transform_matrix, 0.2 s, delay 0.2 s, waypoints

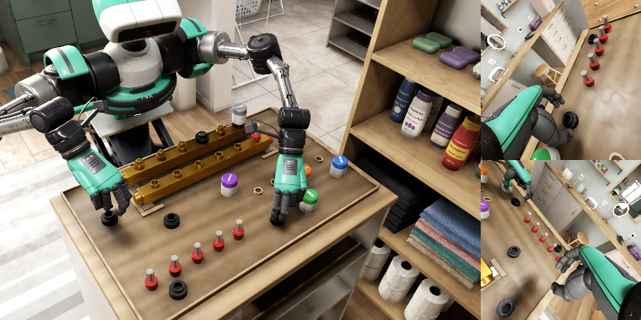R 581 -299 1022, 0 0 -100, 94 35 0, 28, tips 15 25 124, 24 68 125, 6 68 126, -10 40 66, -21 39 59. L 725 65 926, -1 -1 -100, -77 63 0, 54, tips 15 -12 124, 24 -81 126, 7 -81 125, -10 -40 66, -21 -39 60. Base. Camera 1216 -487 1707, -57 49 -66, 60 80 6
right matrix: -0.350 0.937 -0.002 0.581 0.937 0.350 -0.003 -0.299 -0.002 -0.003 -1.000 1.022; gripper: 0.028; thumb: 0.015 0.025 0.124; index: 0.024 0.068 0.125; middle: 0.006 0.068 0.126; ring: -0.010 0.040 0.066; little: -0.021 0.039 0.059
left matrix: -0.635 -0.773 -0.006 0.725 -0.773 0.635 -0.010 0.065 0.011 -0.002 -1.000 0.926; gripper: 0.054; thumb: 0.015 -0.012 0.124; index: 0.024 -0.081 0.126; middle: 0.007 -0.081 0.125; ring: -0.010 -0.040 0.066; little: -0.021 -0.039 0.060
base: 0.000 0.000 0.000

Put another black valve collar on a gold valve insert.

right matrix: -0.364 0.931 0.000 0.581 0.931 0.364 -0.005 -0.298 -0.004 -0.002 -1.000 1.022; thumb: 0.015 0.026 0.124; index: 0.024 0.067 0.125
left matrix: -0.638 -0.770 -0.004 0.726 -0.770 0.638 -0.008 0.065 0.009 -0.002 -1.000 0.920
base: 0.000 -0.001 0.000
